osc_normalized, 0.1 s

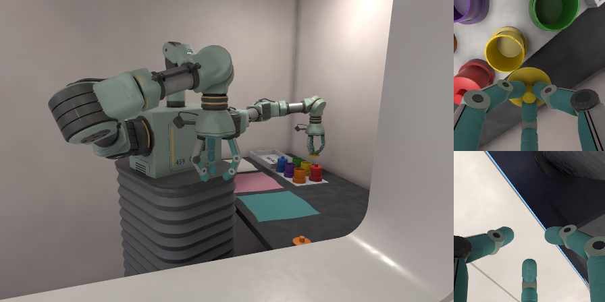R 381 -131 1169, 0 0 -100, 0 100 0, 39, tips 0 -28 146, 24 14 146, -24 14 146. L 63 802 1008, 1 4 -100, -82 58 2, 10, tips 0 13 146, 12 -7 147, -11 -7 146. Base. Camera 919 -583 1396, -72 65 -24, 67 74 1

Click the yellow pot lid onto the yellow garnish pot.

[0.000, 0.000, 0.000, 0.000, 0.000, 0.000, 0.44, 0.000, 0.000, 0.000, 0.000, 0.000, 0.000, 0.000, 0.000, 0.000, -0.015, -0.049, -0.001, 0.001, -0.004, -0.102, 1.00, 0.000, 0.000, 0.000, 0.000, 0.000, 0.000, 0.000, 0.000, 0.000, 0.000, 0.000, 0.000]
